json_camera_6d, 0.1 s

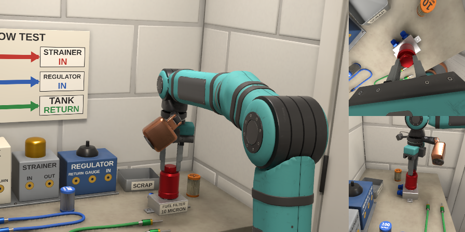R -11 135 1455, -6 97 22, 100 5 7, 31. Camera 580, 7 -97 -22
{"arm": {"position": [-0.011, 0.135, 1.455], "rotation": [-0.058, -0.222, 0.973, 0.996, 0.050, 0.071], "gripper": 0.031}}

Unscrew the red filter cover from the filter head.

{"arm": {"position": [-0.011, 0.134, 1.455], "rotation": [-0.087, -0.223, 0.971, 0.994, 0.044, 0.099], "gripper": 0.015}}
